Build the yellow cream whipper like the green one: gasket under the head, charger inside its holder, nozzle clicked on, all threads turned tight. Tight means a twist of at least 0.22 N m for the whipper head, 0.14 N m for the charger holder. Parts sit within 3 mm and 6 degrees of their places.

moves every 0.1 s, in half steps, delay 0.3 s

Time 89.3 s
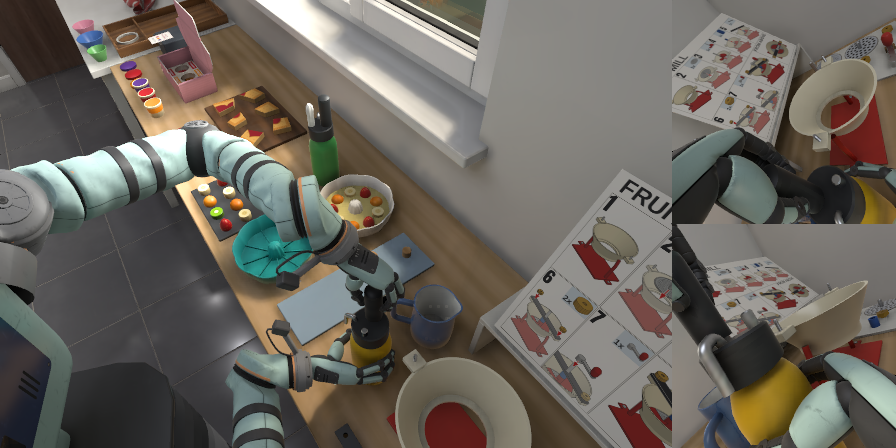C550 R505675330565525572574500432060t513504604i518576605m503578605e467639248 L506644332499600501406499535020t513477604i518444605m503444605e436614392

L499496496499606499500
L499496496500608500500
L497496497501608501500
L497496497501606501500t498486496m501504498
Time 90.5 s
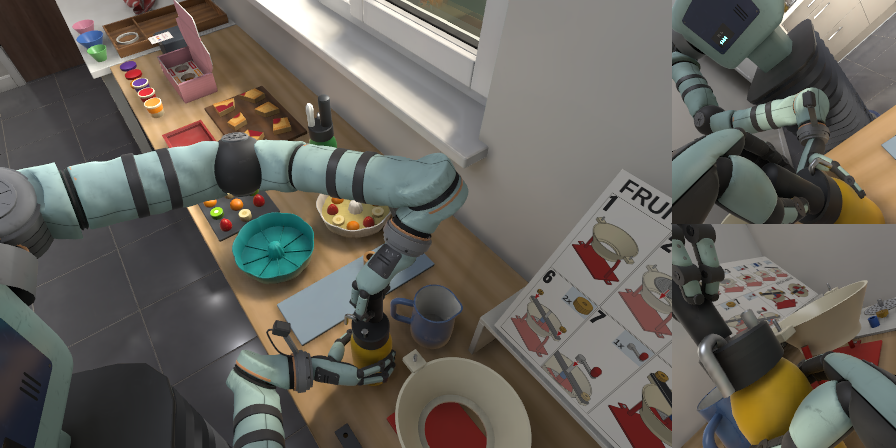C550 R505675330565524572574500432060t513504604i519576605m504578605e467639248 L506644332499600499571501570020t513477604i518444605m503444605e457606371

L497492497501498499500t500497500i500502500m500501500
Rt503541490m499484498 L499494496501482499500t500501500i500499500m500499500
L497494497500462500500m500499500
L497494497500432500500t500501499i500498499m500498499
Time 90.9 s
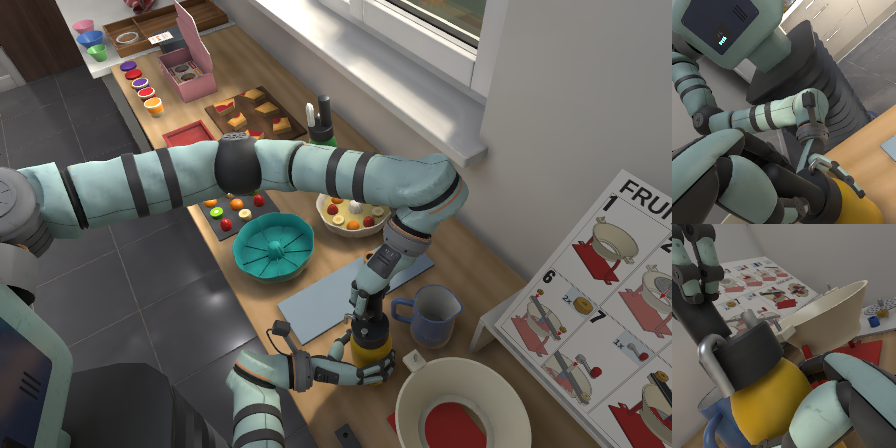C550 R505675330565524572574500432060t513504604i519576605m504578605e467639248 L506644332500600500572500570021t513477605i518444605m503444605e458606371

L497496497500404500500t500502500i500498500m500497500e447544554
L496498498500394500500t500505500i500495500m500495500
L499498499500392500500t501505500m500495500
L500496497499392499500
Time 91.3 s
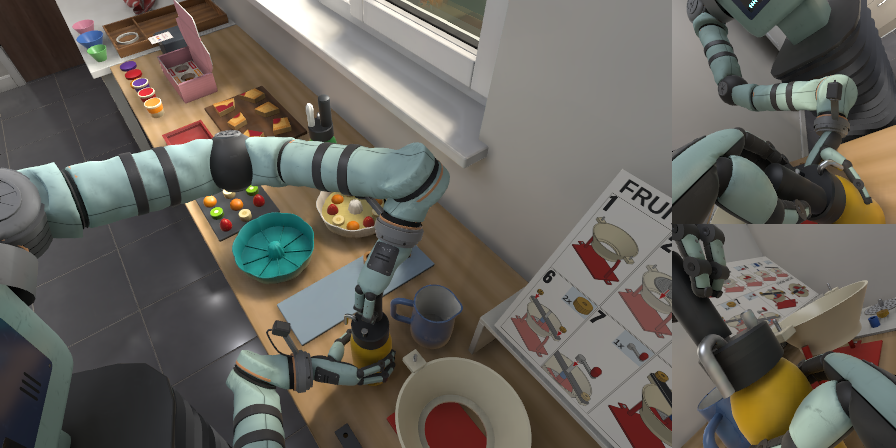C550 R505675330565524572574500433060t513504604i519576605m503578605e467639248 L506643332500600501539499592025t512480604i518442605m503442605e453609376

L499496496499392499500t500501500
L499498496499392499500e461500531
L499498496499392499500
L499496496500392500500
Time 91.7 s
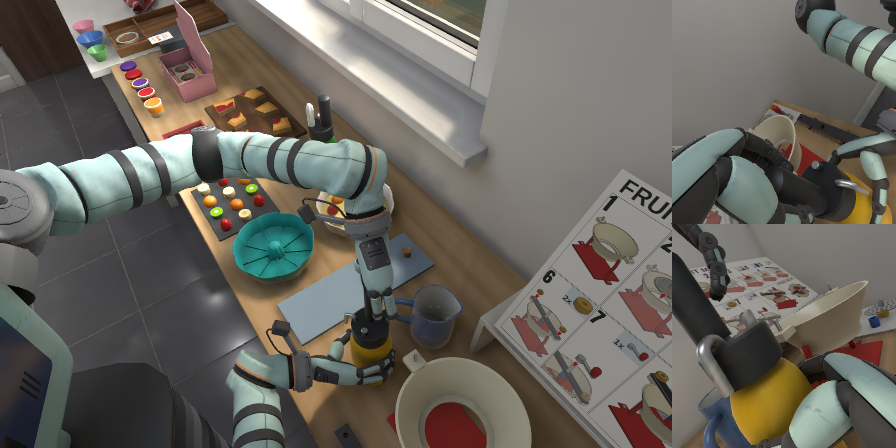C550 R505675330565524572574500433060t513504604i519576605m503578605e467640248 L506643332499600501468499595034t513484605i518437605m503437605e440615389

L499496496500392500500e522492488
L500496497499392499500
L500496497501392499500
L500496497503390500500
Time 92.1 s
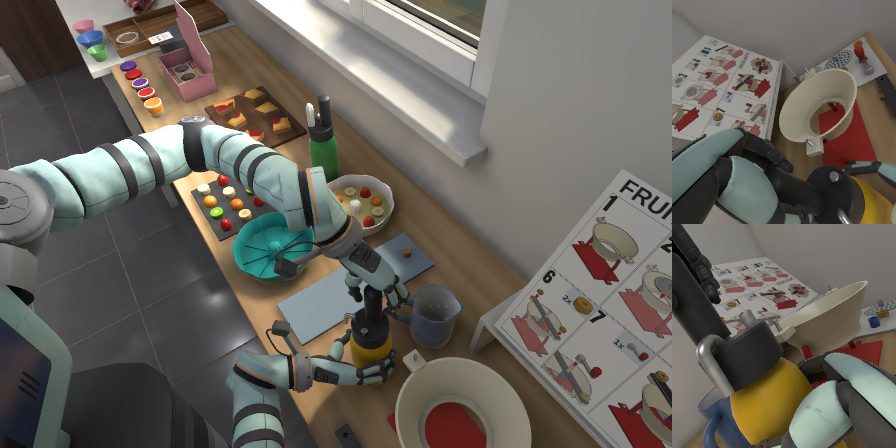C550 R505675330565524572574500432060t513504604i519576605m503578605e467639248 L506643332499600500405499531035t513484605i518437605m503437605e435613393

L501494499501398499500
L500494500501438499500
hold
Rt504541490i498471496m500484498 L496496498501496501500
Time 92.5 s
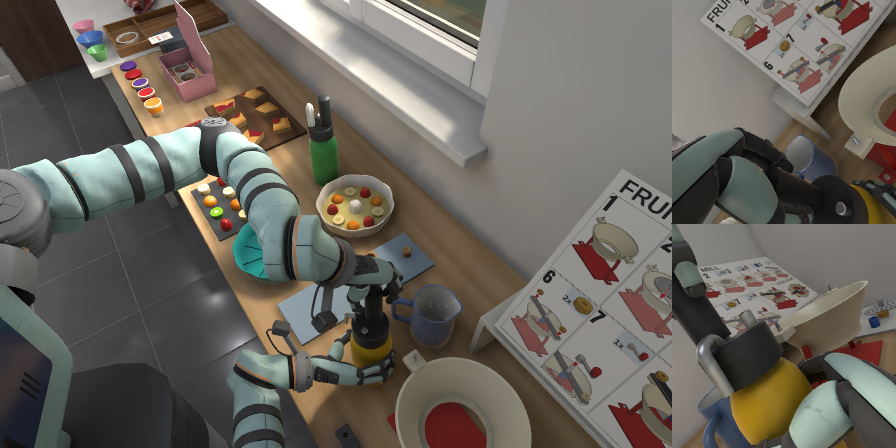C550 R505675330565524572574500432060t513504604i519576605m503578605e467640248 L506643332500600499413499451035t512484605i518437605m503437605e446609386

hold
hold
Lt500496500i500502500m500502500
Lt500494500i500505500m500504500
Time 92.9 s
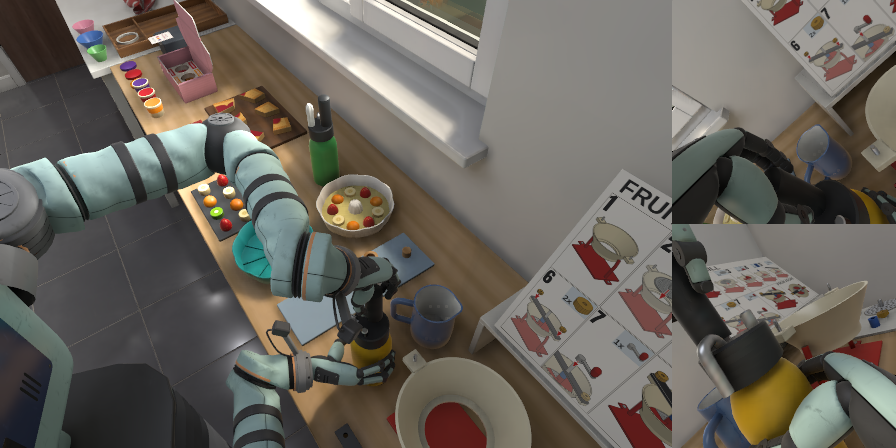C550 R505675330565524572574500432060t513504604i518576605m503578605e467640248 L506643332501600500423500436035t512484605i518437605m503437605e451604381

L499498499t500494500m500504500
Lt500495500i500505500m500504500
Lt500500499i500505500m500504500
Lt500501500i500505500m500504500
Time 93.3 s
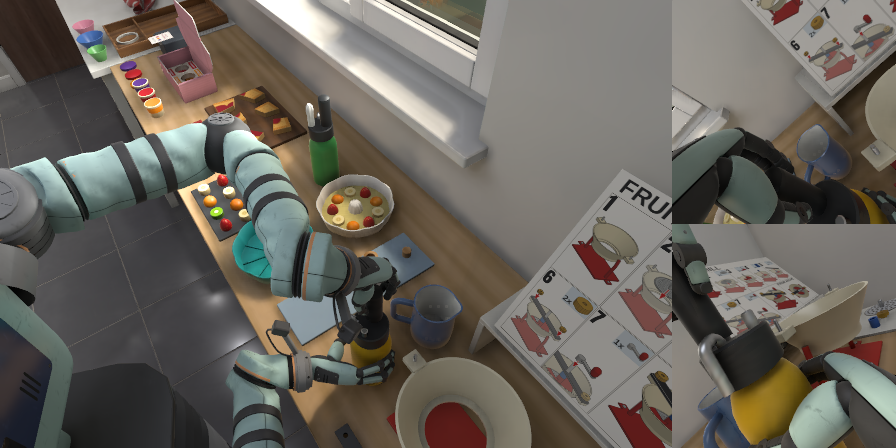C550 R505675330565524572574500433060t513504604i517576605m503577605e467640248 L506643332500600500423500436028t513480605i518440605m503439605e451604381

Li500499500m500504500
Li500498500m500504500
Lt500498500i500502500m500499500
Lt500493499i500506499m500501500
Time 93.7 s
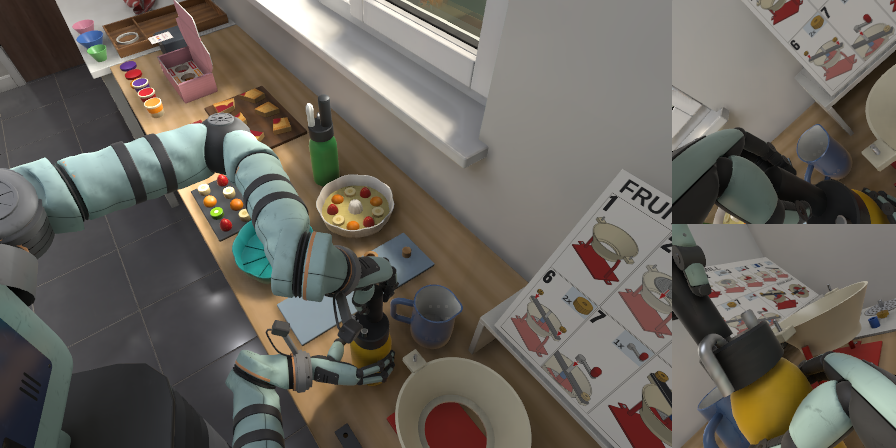C550 R505675330565524572574500433060t513504604i517576605m503577605e467640248 L507643332500600500423500436024t513481605i518445605m503444605e451604381

Lt500491498i499507498m500502499
Lt500493498i499504499
L497496497500508500500t500493498i499505499
L496498496500546500500t500492498i500506499m500503499
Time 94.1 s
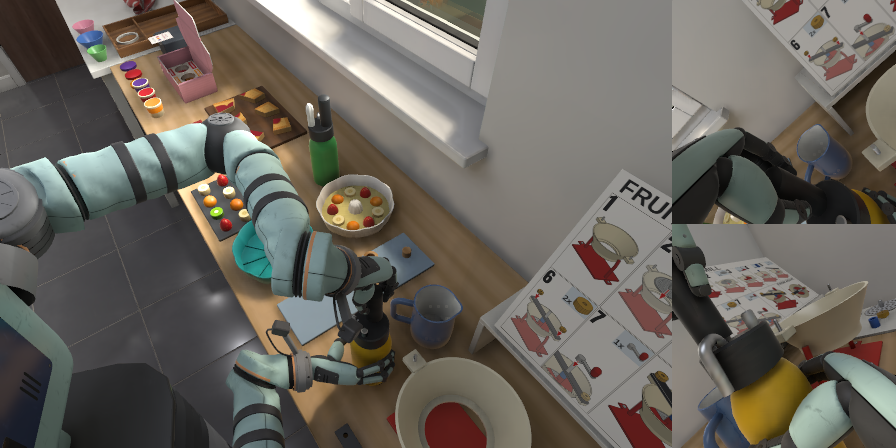C550 R505675330565524572574500433060t513504604i517576605m503577605e467640248 L507643332500600500423500436022t513479605i518445605m503444605e451604381

L496498496500584500500t500491498i500507498
L496498498500602500500t500490498i500508498
L494498500500608500500t500489497i500509497m501504498
L497498500500608500500t500487497
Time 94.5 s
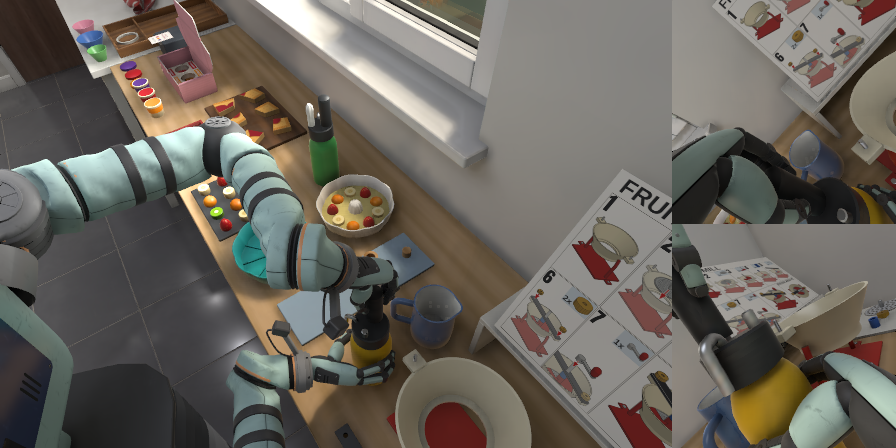C550 R505675330565524572574500433060t513504604i517576605m503577605e467640248 L506643331500600500410499456021t513479604i518445606m503445605e448607384

L499498499499606499500
L499498499499606499500m500504499e486514505
L497498500500606500500
L497496500499606501500
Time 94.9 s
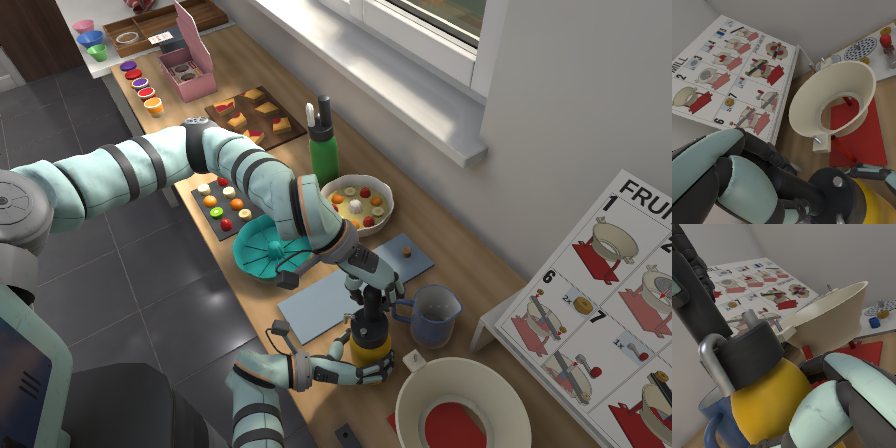C550 R505675330566524571574500432060t513504604i517576605m503577605e467640248 L506643332499600501403499525020t513478604i518446605m503445605e436613392

L497496500500606500500e543504464
L497498500500606500500
L499498499500606500500
L499496499500606500500
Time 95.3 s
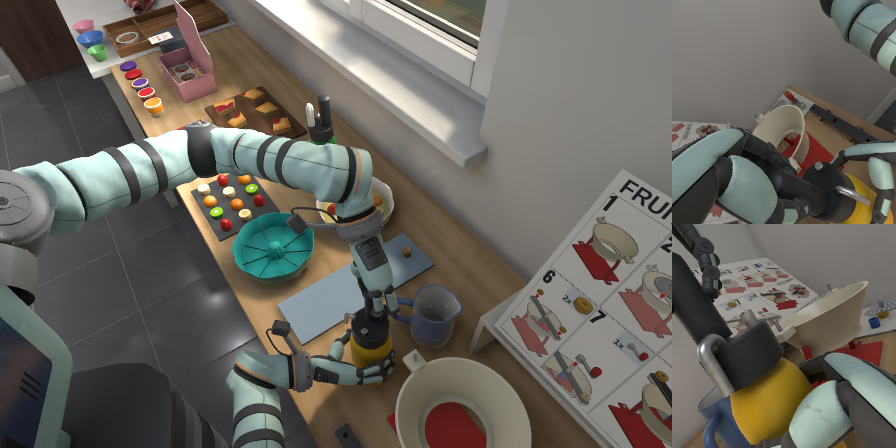C550 R505675330566524571574500432060t513504604i517576605m503577605e467640248 L506643332499600500461499592020t513478604i518445605m503444605e437614391

L497496500500602500500
L497496500500586500500
Rt502541490m501484498 L499496499501564499500
L499496499503534500500
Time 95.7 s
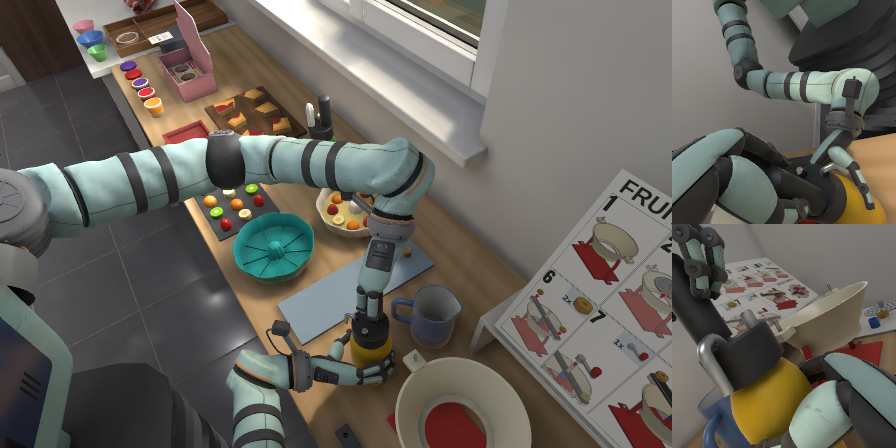C550 R505675330566524571574500432060t513504604i517576605m503577605e467640248 L506643332499600500540500592020t513478604i518445605m503444605e450611380

L496496498503510500500
hold
hold
L499496499t501491498i499507498m500504499
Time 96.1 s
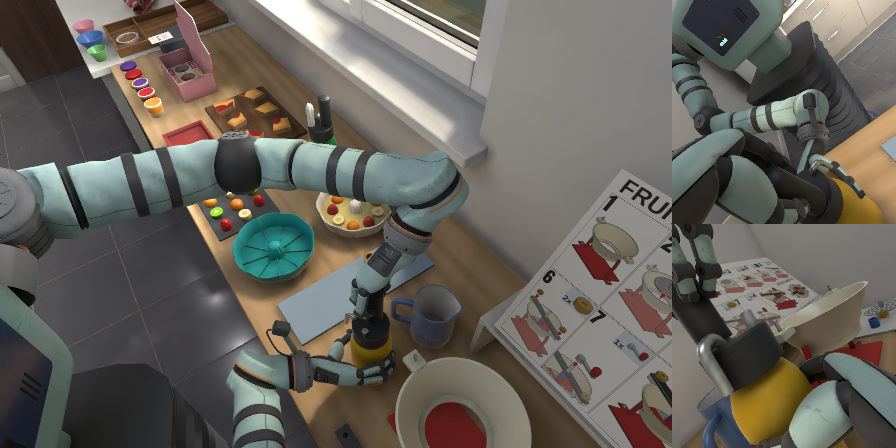C550 R505675330566524571574500432060t513504604i517576605m504577605e467640248 L506643332499600500572501569020t513478604i518445605m503444605e458605371

L499494499500496500500t500497500i500502500m500501500
L497494497500482500500t500501500i500499500m500499500
L497496497500462500500t500501500i500499500m500499500
L497496497500430500500t500502500i500498500m500498500
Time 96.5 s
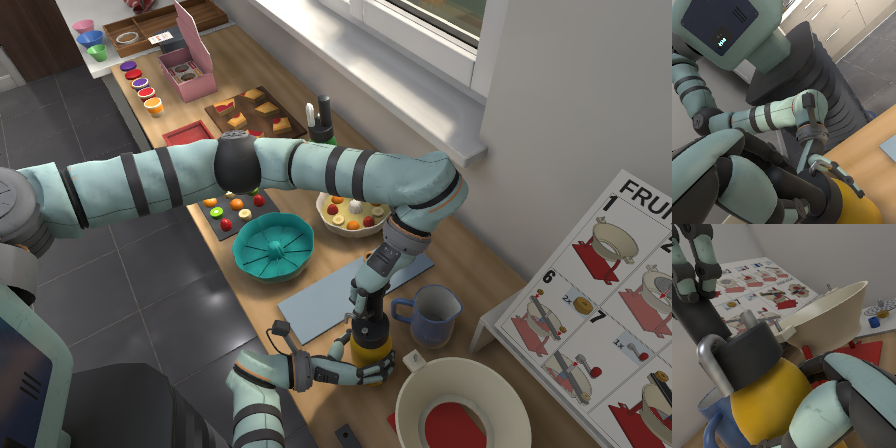C550 R505675330565525571574500432060t513504604i518576605m504577605e467640248 L506643333500600500572500569021t513478604i518445605m503444605e458605371

L497498497500404500500t500502500i500498500m500498500
L497498497500394500500t501505500i500494500m500495500
L497498497500392500500i500494500m500495500e436534554
L499498496499392499500
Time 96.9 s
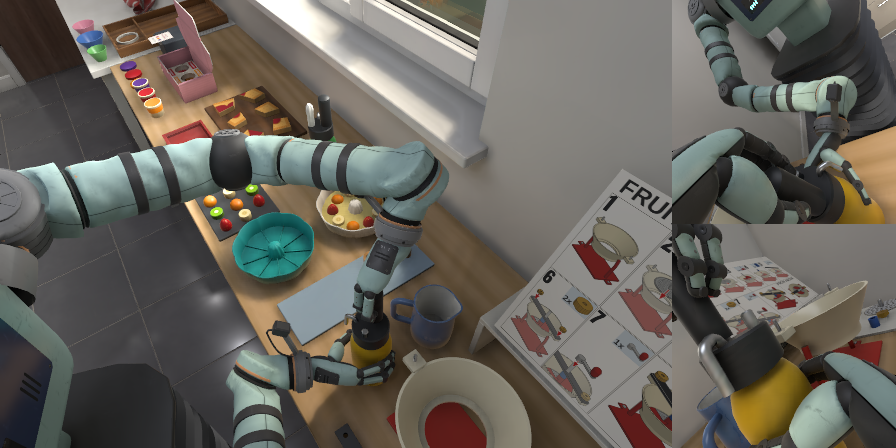C550 R505675330565524572574500433060t513504604i517576605m504577605e467640248 L506643332499600501539500592025t512480605i518443606m503442605e453608377

L499498496500392497500t500501500i499498500
L499498496500392500500
L499496496499392499500e481490518
L499496496499392499500
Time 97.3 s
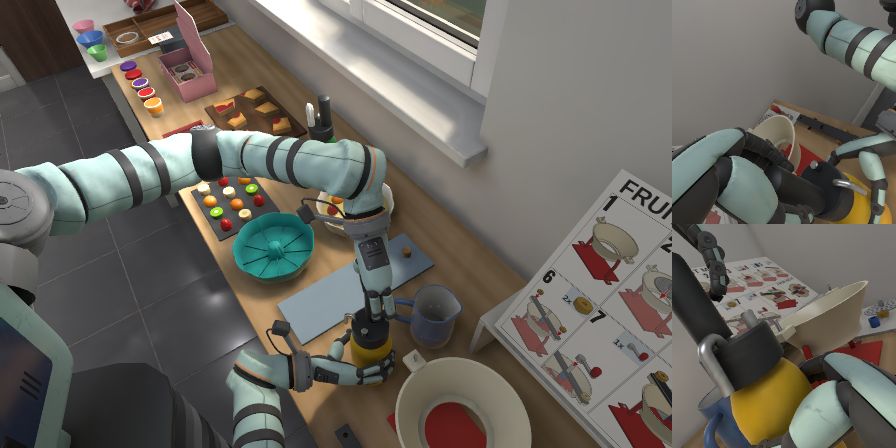C550 R505675330565525572574500433060t513504604i517576605m504577605e467640248 L506644332499600501458499591035t513485605i518437606m503437605e439615389

L499498496500392500500
L500498497500392500500
L503498497501390499500
L501498499501390499500
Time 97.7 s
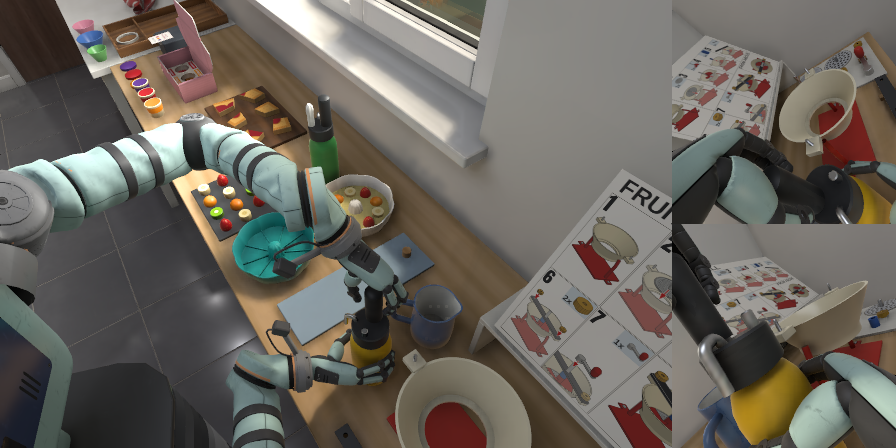C550 R505675330565524572574500433060t513504604i517576605m504577605e467640248 L506644332499600500409499541035t513485605i517437606m503437605e435612394

L501496499501400499500
L500494500503438500500
L499494499503478500500
hold
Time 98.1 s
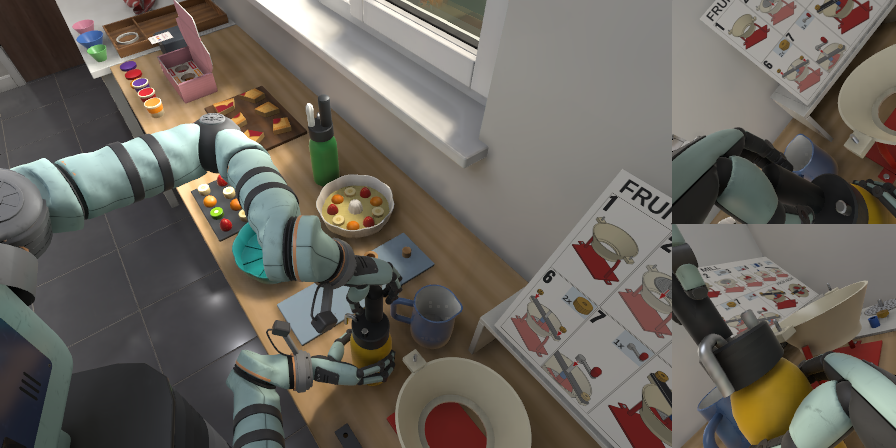C550 R505675330565524572574500432060t513504604i517576605m504577605e467640248 L506644332500600499413499451035t513485605i517437606m503437605e446607386

hold
Lt500496500i500503500m500503500
Lt500494500i500506500m500505500
Lm500505500
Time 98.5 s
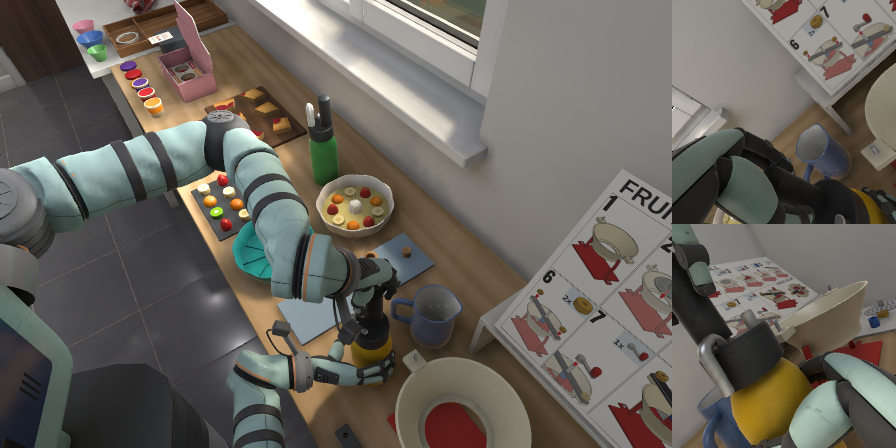C550 R505675330565524572574500433060t513504604i517576605m504577605e467640248 L506644332500600500423500436035t513485605i517437606m503437605e451603382

Lt500495500i500506500m500505500
Lt499500500i500506500m500505500
Lt500501500i500506500m500505500
Lt500499500i500502500m500501500
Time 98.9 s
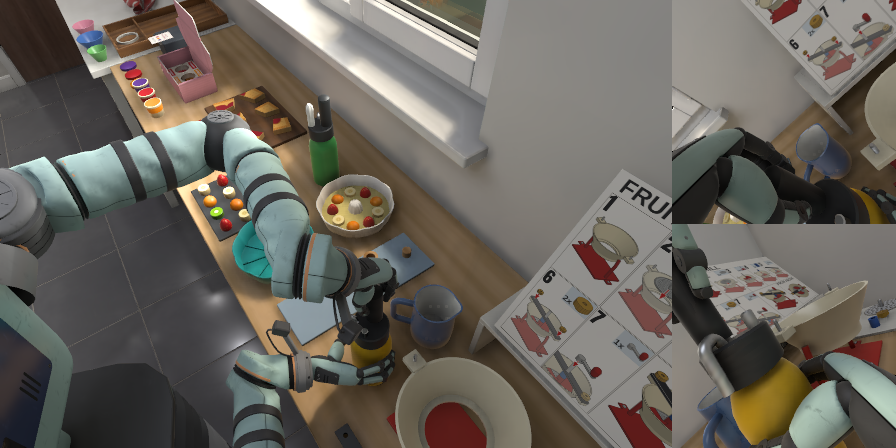C550 R505675330565524572574500433060t513504604i517576605m504577605e467640248 L506644332500600500423500436025t513480605i517442606m503442605e451603381

Lt501492498i500503498m501501499
Lt501486497i500506498m501502499
Lt501483496i500509497m500504498
L497496497500508500500t501485496
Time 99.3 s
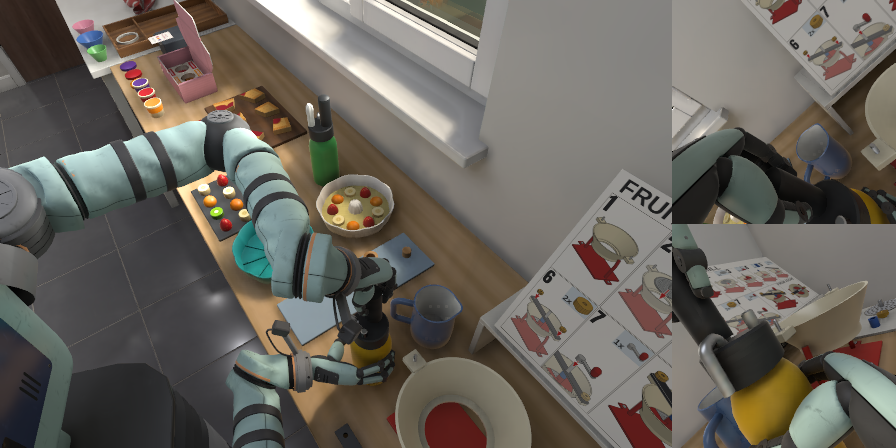C550 R505675330565524572574500433060t513504604i518576605m504577605e467640248 L506644332500600500423500436023t513481605i518446606m503445606e451603381

L497498497499544501500i499510497m500505498
L497498497499584501500
L496498498500604500500
L496498498501608499500
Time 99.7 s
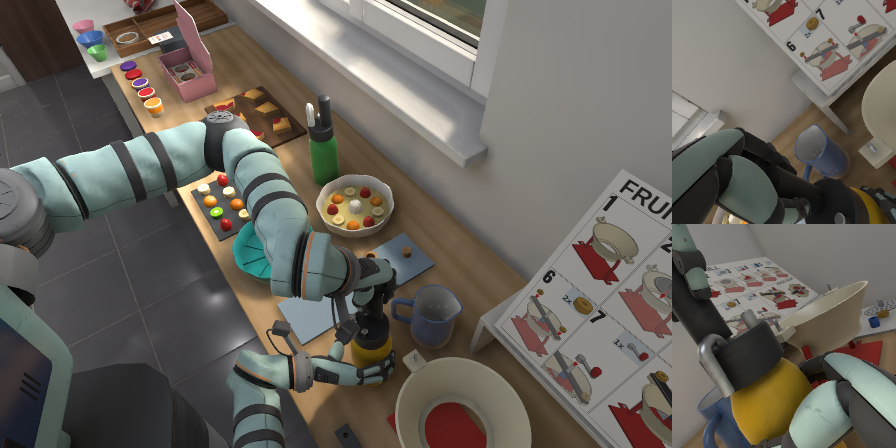C550 R505675330565524572574500432060t513504604i517576605m504577605e467640248 L506644332500600500421500438020t513478604i518445605m503445605e450604382

L496498498500608497500e452522531
L499498499499606499500
L499498499499606501500
L499498499499606501500e507510490
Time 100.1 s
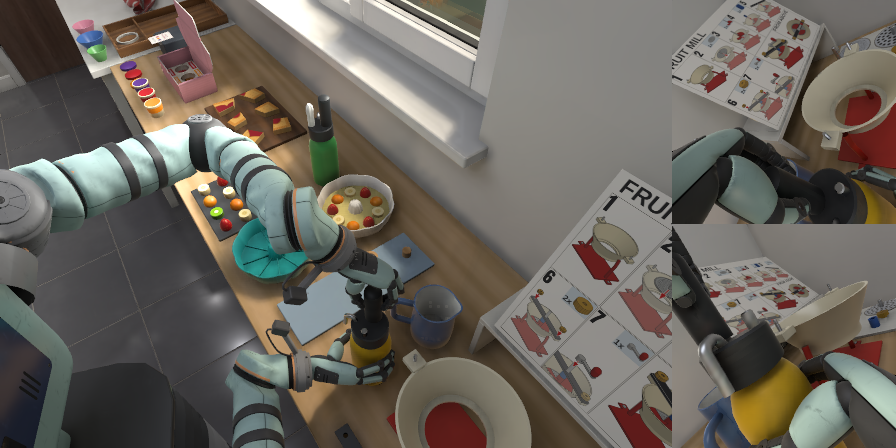C550 R505675330565525572574500432060t513504604i517576605m504577605e467640248 L506644332499600501401499515020t513478604i517445605m503445605e439611391

L499498499499606499500
L499498499500606500500
L499498499500606500500
L499498499500606500500
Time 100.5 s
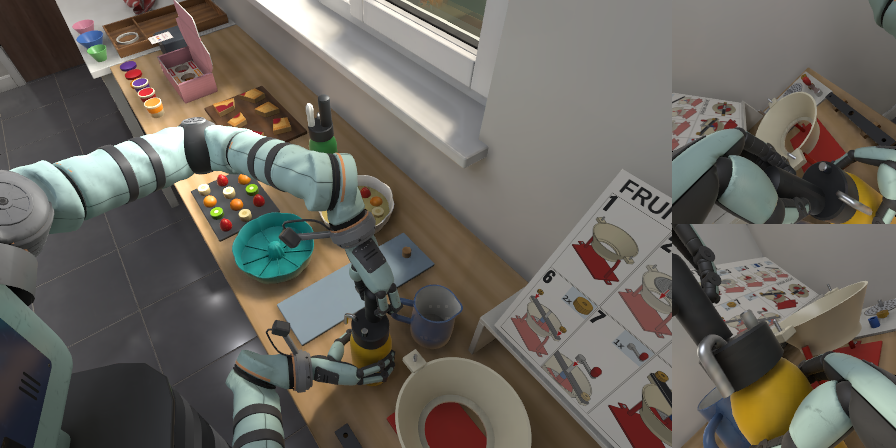C550 R505675330565524571574500432060t513504604i517576605m504577605e467640248 L506644332499600501443499582020t514478604i517445605m503445605e435613393

L497498500500606500500t499487496
Rt504541490 L499496499501602501500
L499496499503586500500
L499496499501564499500
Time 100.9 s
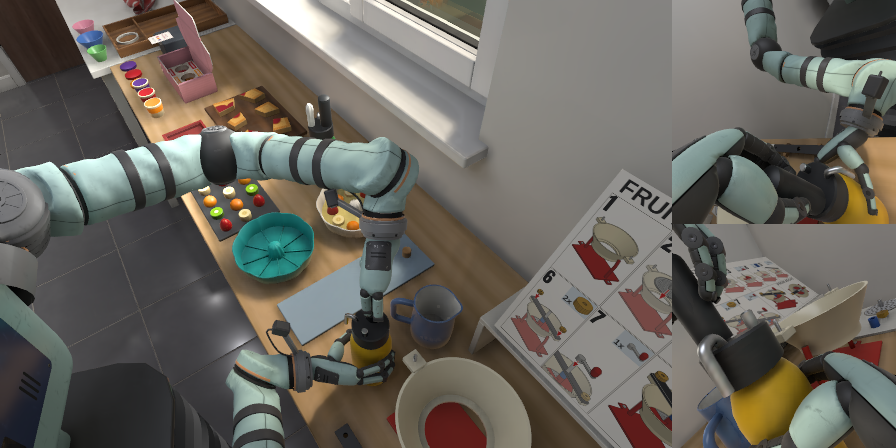C550 R505675330566525571574500432060t513504604i517576605m504577605e467640248 L506644332500600500511500599020t514478604i517445605m503445605e446612384

L497496500503536500500
hold
hold
L497496497501500499500t500490498i500508498m500504499
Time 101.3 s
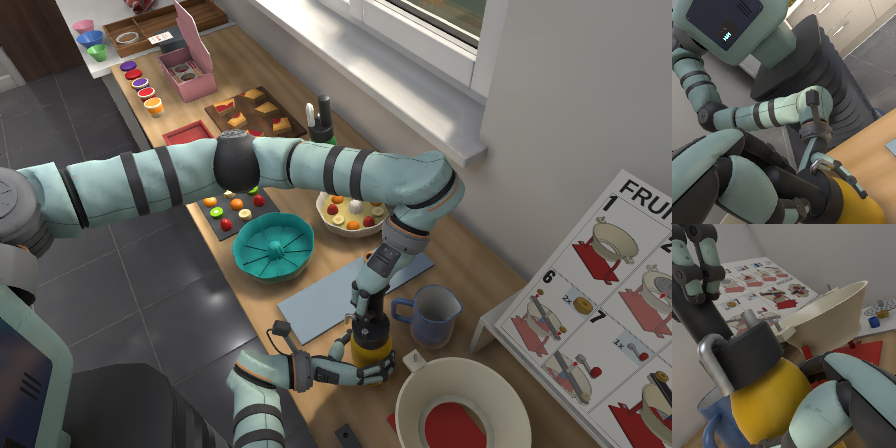C550 R505675330566525571574500432060t513504604i517576605m504577605e467640248 L506644332500600499571501571020t513478604i517445605m503445605e457606372

L497494497501496499500t500497500i500503500m500501500
L497494497500482500500t500501500i500499500m500499500
L497496497500462500500t500501500m500499500
L497496497501430499500t500501500i500498500m500498500
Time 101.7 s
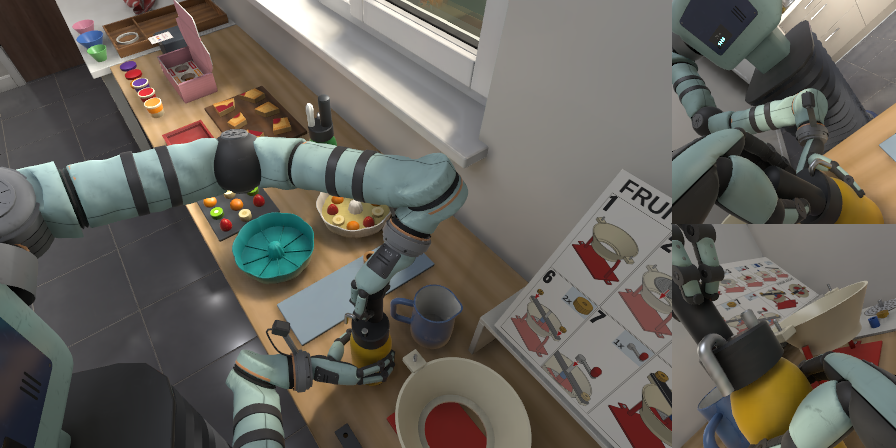C550 R505675330566525571574500432060t513504604i517576605m504577605e467640248 L506644332500600500572500569021t513478604i517445605m503445605e458605371

L497498497500404500500t500502500i500497500m500498500e448540556
L497498497499394499500t501505500i500493500m500494500
L497496497499392499500t500505500
L499496496500392500500t500503500
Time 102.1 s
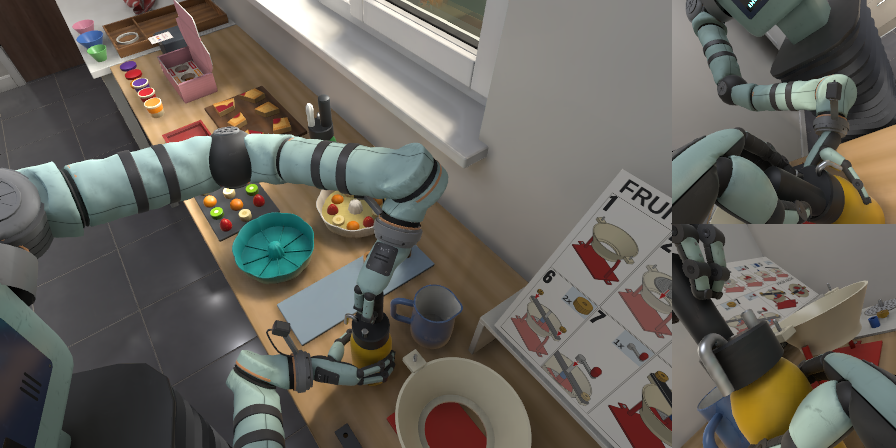C550 R505675330565525572574500433060t513504604i517576605m504577605e467640248 L506644332500600501539499592025t512481605i517443606m503443605e453608377

L499498496500392500500e450504540
L499498496499392499500
L499498496499392499500e481492518
L499498496499392499500
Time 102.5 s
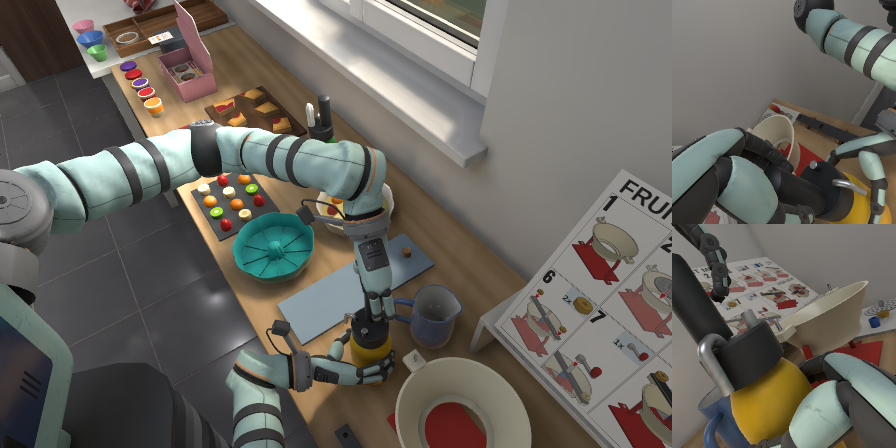C550 R505675330565525572574500433060t513504604i517576605m504577605e467640248 L506644332499600502458498591035t513485605i517437606m503437605e440613390

L500496497499392499500
L502496496500392500500
L502496496500392500500
L501496499501392499500
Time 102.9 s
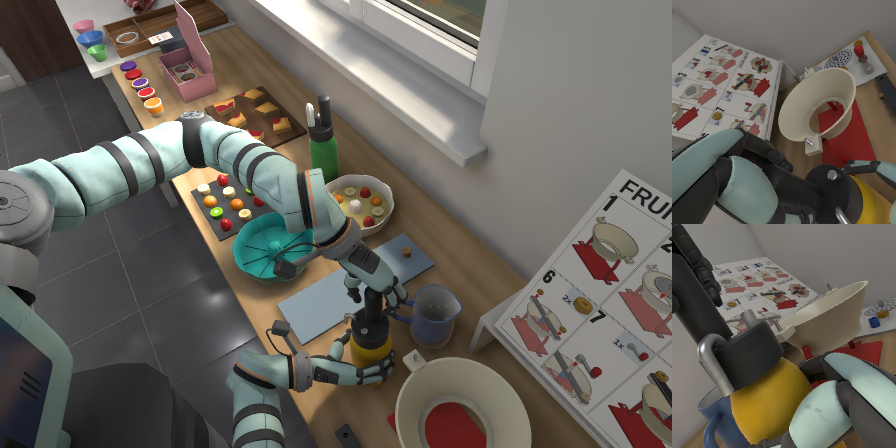C550 R505675330565524572574500432060t513504604i517576605m504577605e467640248 L506644332499600500405499531035t513485605i517436606m503437605e435611394

L500496500503398500500
L500496500503436500500
hold
hold
